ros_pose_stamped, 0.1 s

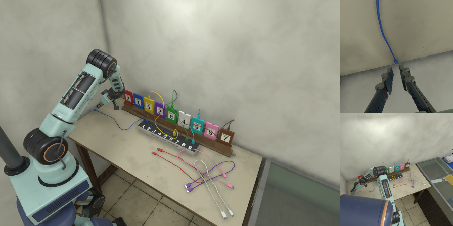R 435 427 64, -18 69 -70, -96 -27 -1, 20. Base. Camera -19 -635 865, 57 53 -62, 70 -72 3
pose: {position: {x: 0.4348, y: 0.4266, z: 0.0643}, orientation: {x: -0.735, y: 0.558, z: 0.305, w: 0.236}}
gripper: {position: 0.0200}
base: {forward: 0.0000, left: 0.0000, turn_left: 0.000}

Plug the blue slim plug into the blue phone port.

pose: {position: {x: 0.4340, y: 0.4300, z: 0.0623}, orientation: {x: -0.735, y: 0.557, z: 0.305, w: 0.237}}
base: {forward: 0.0001, left: -0.0001, turn_left: 0.000}
